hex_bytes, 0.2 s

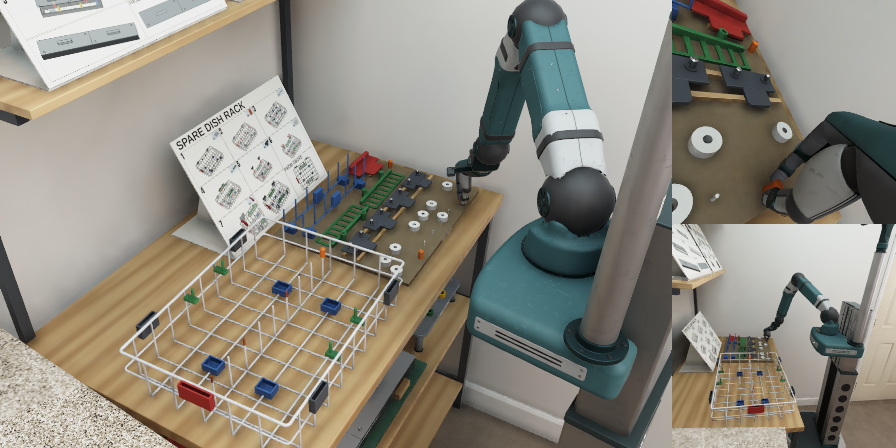R 322 965 1454, 0 100 0, -9 0 100, 0, tips 15 35 124, 17 56 126, 7 44 70. Base. Camera 998, 0 58 81, 100 0 0

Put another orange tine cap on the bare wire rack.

8068017D4800800800FFF8008008008008008008008017EF800800800
